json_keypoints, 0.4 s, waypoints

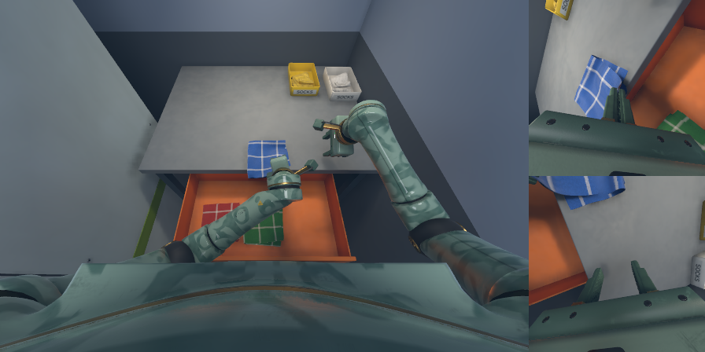R 527 -216 882, 41 9 -91, 91 -1 42, 50. L 461 -60 845, 73 -6 -68, -67 -27 -69, 2. Base. Head 0 60. Camera 133 0 1357, 50 0 -87, 0 -100 0
{"right": {"points": [477.6, -226.8, 990.6, 495.4, -215.9, 867.4, 559.1, -216.3, 896.4]}, "left": {"points": [373.5, -52.7, 927.5, 453.3, -63.4, 837.8, 468.1, -57.4, 853.0]}, "base": [0.0, 0.0, 0.000], "head": [-0.001, 1.048]}

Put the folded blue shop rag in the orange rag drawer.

{"right": {"points": [477.5, -226.7, 990.8, 495.3, -215.8, 867.6, 559.0, -216.2, 896.6]}, "left": {"points": [382.5, -44.3, 953.2, 459.6, -54.4, 861.0, 475.9, -44.3, 876.9]}, "base": [0.1, 0.0, 0.000], "head": [-0.003, 1.047]}
